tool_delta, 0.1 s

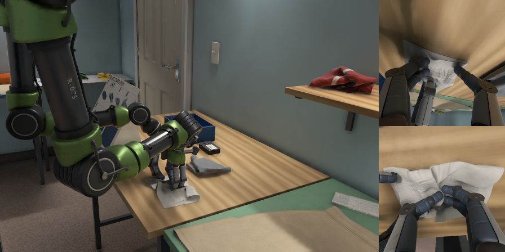R -37 522 944, 0 100 0, 47 0 -88, 0, tips 0 -6 141, 12 8 144, -12 8 144. L -64 517 1017, 22 91 -35, 75 7 65, 46, tips 0 32 145, 12 -31 147, -12 -31 147. Base. Camera 537, 1 32 95, 100 -3 0

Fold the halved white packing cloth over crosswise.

R500497501500500500500t500513494i500488496m500488496 L502500502501500500503t500503500i500499500m500501500 B500500500
